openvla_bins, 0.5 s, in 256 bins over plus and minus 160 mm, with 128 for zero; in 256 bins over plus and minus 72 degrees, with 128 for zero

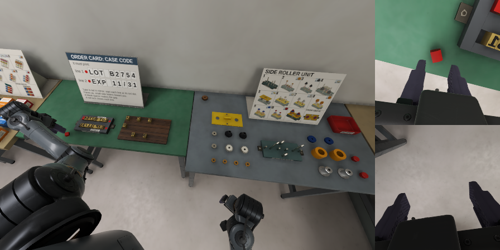R 201 384 637, 0 52 85, 74 57 -35, 94. L -718 31 779, 5 43 90, 100 -4 -4, 37. Base. Head 42 59. Camera 1606, 0 -52 -85

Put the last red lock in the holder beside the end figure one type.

128 128 128 128 128 128 255 122 132 137 148 177 192 100 128 128 128 128 128
